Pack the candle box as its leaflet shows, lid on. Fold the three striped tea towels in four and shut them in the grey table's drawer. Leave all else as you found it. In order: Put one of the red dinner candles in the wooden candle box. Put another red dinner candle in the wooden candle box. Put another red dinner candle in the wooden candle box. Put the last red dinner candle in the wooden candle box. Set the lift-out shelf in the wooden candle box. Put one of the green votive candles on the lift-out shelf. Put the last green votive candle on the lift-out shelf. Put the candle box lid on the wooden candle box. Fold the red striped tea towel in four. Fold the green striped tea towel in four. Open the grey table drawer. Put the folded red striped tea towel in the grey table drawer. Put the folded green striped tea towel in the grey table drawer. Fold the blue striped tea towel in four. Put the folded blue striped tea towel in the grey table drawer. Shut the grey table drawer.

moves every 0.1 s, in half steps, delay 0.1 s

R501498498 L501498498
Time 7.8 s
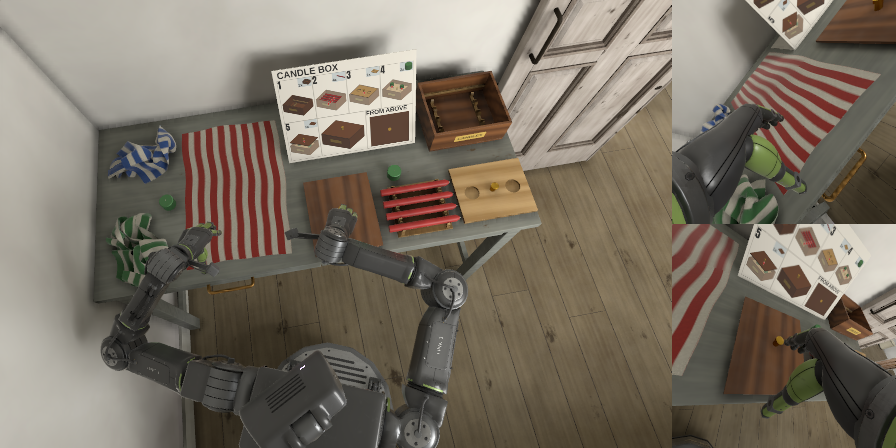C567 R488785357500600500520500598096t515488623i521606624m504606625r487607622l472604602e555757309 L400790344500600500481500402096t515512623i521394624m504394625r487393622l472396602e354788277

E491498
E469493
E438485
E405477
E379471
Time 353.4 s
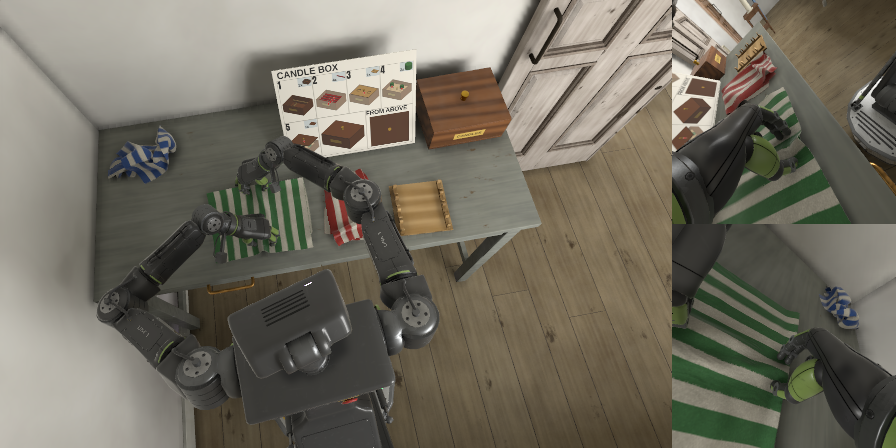C567 R424807401500600500400500492033t515523624i523571625m506571625r490540566l479540559e507745361 L433807357500600500402500481035t515478624i524429625m507429625r490460565l478461559e362759297

Rt502519495i499492498m500492497 Lt502476493i498512497m499510497
Rt502518494i499491498m500491497r500500497l501500498 Lt502481494i499511497m500509497r500500497l501500497
Rt501510497m500494499r500500497l501501498 Lt501492498i499506499m500505499r500500497l501500498
Ri500495500l501501498 Lt500498501i500504500l500500498
Rt499502500r500500497l500500498 Lt500501501i500503500m500500501r499500497l500500498
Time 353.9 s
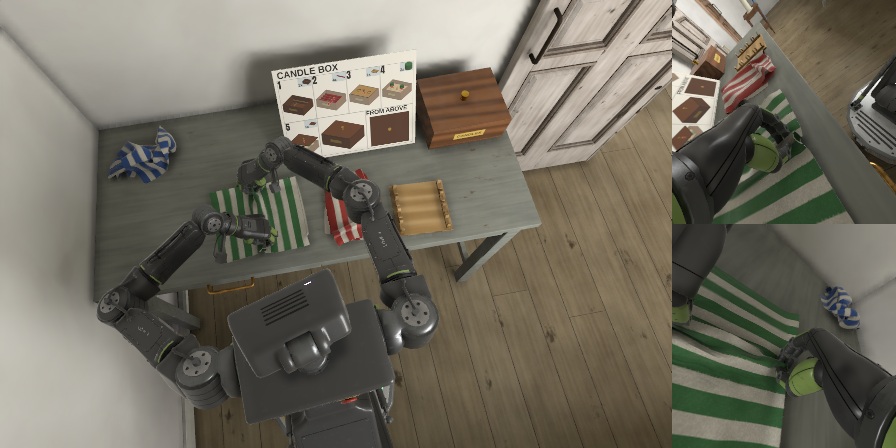C567 R424807401500600500400500492002t517545619i523562623m506561622r490540561l479540555e507745361 L433808357500600500402501481000t517455619i523440623m506440622r491460561l480461555e362760296

Ri500496500m500498500l500500498 Lt500501501i500503500m500500501l500500498
Rt499501501i500497500r500501497l500500498 Lt499504502i500502500m500500501r500499497l500499498
Rt499502500i500497499m500497500l500501498 Lr500499498l500499498
Rt499501500 Lm500500501
Rt500505499i500495499m500496499r500501499l500501499 Lt500496500i500503500m500502500r499498499l500499499
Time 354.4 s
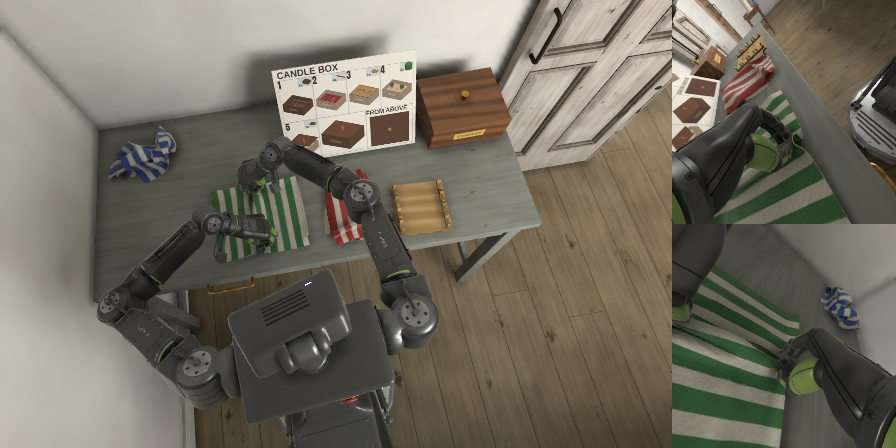C567 R424807401500600500400500492001t517544620i523560624m506560623r490540557l478541552e507745361 L433807357501600500402501481003t516459621i523442624m506440623r490459557l479460552e362760296

Lt501494498i500504499m500503499
Rt500512495i499492498m499493497r499502499 Lt501487495i499508498m500507497
Rt501515493i498490496m499491496 Lt501487494i499509497m500507497
Rt501516492i498489496m499490496 Lt502484493i498511497m500507498l500499499
Rr500501499 Lt502483492i498511496m499507497r500499499
Lt502482492i498512496m499507497
Rt501517492m500490495 Lm499508497
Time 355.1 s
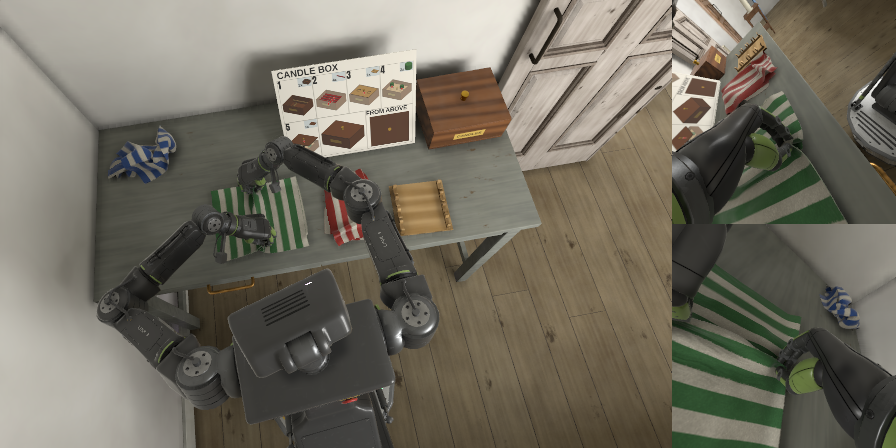C567 R424807401500600500400500492000t517545621i523559624m505559624r490543556l478542551e507745361 L433807357501600500402501481000t515456621i523443625m506445622r490457556l478458551e362760296

Lt503481491i498512495
Ri498489496 Li498513495
Lm500508496
hold
Lt502480491
hold
hold
Li497513495
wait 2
R503498499 L501498498
R504492500 L503492499
R505482498e502484505 L503482499
R505470498 L505470498i498514494m501509496
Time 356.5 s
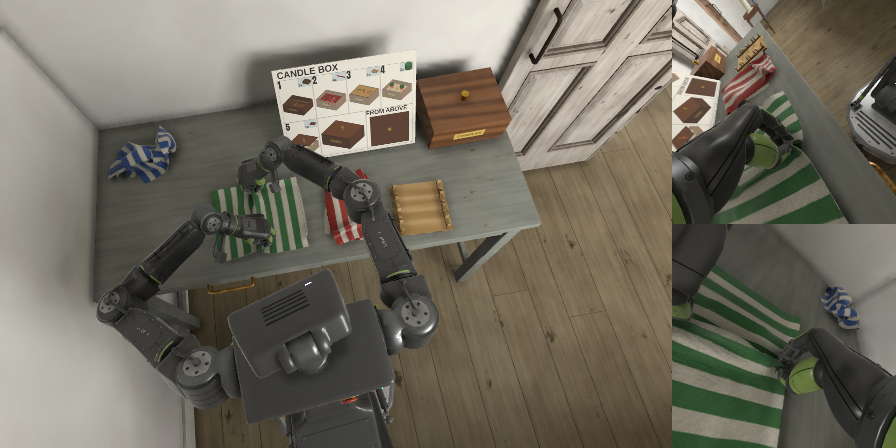C567 R424806401500600500400500492000t517545621i522559624m506559624r490543556l478542551e508743362 L433806357500600500402500481000t515455622i523444625m505446623r490457556l478458551e362759297

R505462498i499488496 L506462496
R506458496 L506458496m500509496
R505460498m500490496 L505460498t502480490
R505466498m500489496 L504468497
R504476497 L504478497
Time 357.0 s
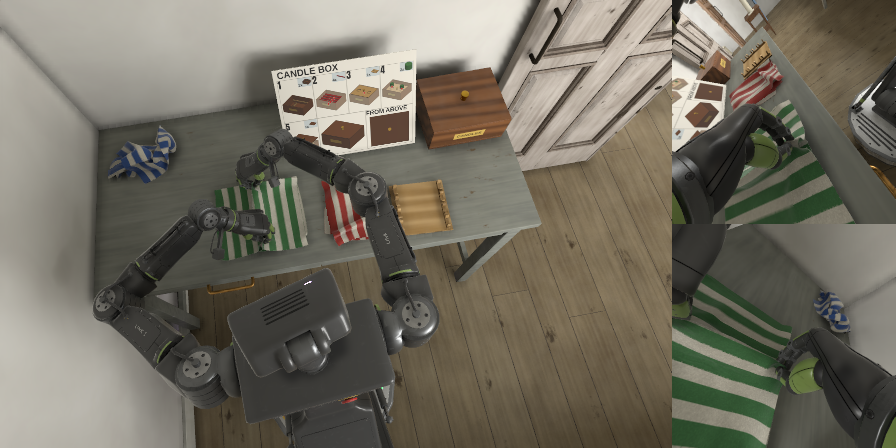C567 R425797401500600500400500492000t517545621i523559625m506558624r490543556l478542551e510737363 L434797356500600501402500481000t516456622i524444625m506446623r490457556l478458551e361755298

R503484499 L504486497
Rt501519492i498488496 L503492499
hold
Rt501519491i498487495m498489495
Rt501520491i498486495
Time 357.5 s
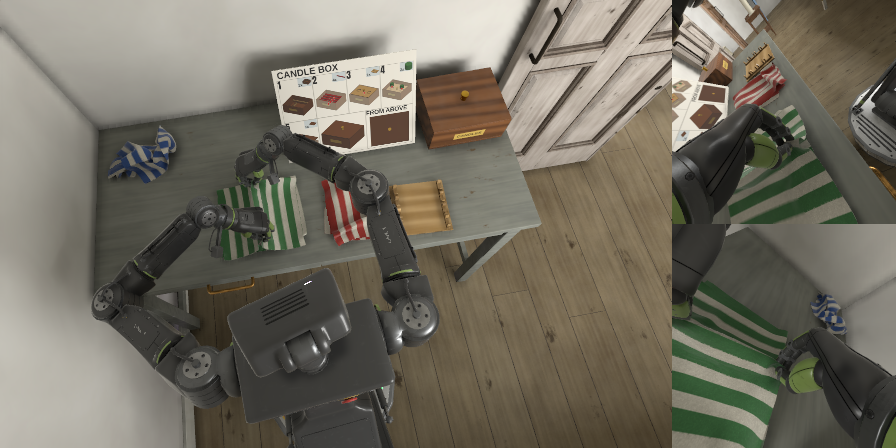C567 R425794401500600500400500492000t517545622i523559625m507558625r490543556l478542551e511737363 L434794356500600500402500481000t516456622i524444625m506446623r490457556l478458551e361755298

R504496497m499488494 L504496497
R504492497 L504492497
R504484497 L502486496
R504474496t501520490m499487494 L503474495
R504462496i498485494 L505462494
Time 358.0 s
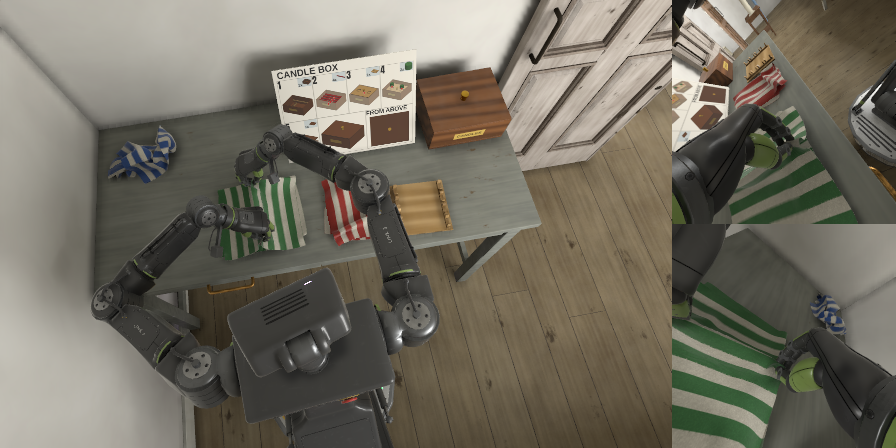C567 R425792400500600500400500492000t517545622i523559626m506558625r490543556l478542551e512735363 L434792356500600500402500481000t516456622i524444625m506446623r490457556l478458551e361753298

R506452496e504470502 L505454494e500494504
R507448495 L506450492e498476508
R507448490 L508448488
R507448486500498500500 L507448486
R511450483500496500500 L509452482
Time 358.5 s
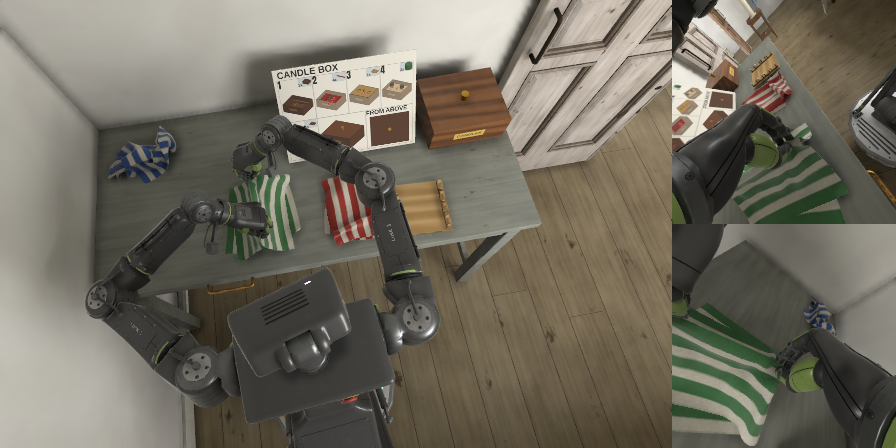C567 R426780399500600500400500492000t517545622i523559625m505558625r490543556l478542551e515726364 L435779354500600501402500481000t516455622i524444625m506446623r490457556l478458551e360747300

R510452480500494500500 L511454479
R510458480500494500500 L511458479
R510464480500494500500 L510464480
R509474487 L507474486
R506484492 L505484489
